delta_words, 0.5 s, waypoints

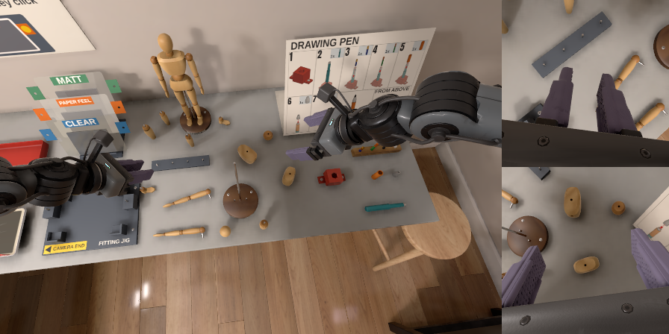R 125 523 280, -52 81 28, 48 0 88, 94. L -277 581 217, 37 83 42, 75 0 -66, 29. Base. Camera 1530, 0 93 36, 100 0 0

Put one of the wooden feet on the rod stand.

R right 0 L left 66 down 57 near 20 tipnear 1 ccw 8 tipleft 1 close 1 B500500500
